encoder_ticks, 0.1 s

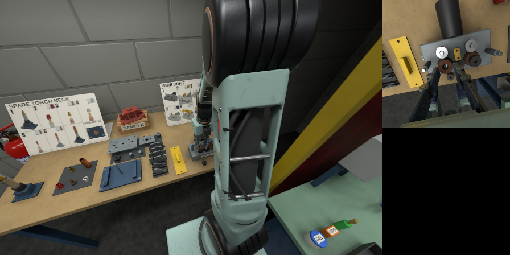R joints -7 13 -20 124 7 43 -20, 402 -69 943, 1 0 -100, 5 -100 0, 36. Torso joints 335. Base. Camera 0 111 1478, 71 -22 -67, -29 -96 0
1965,2198,1822,3460,2125,2541,1821,36,335,0,0,2048

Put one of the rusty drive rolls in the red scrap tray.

1960,2174,1818,3443,2109,2581,1835,0,335,0,0,2048
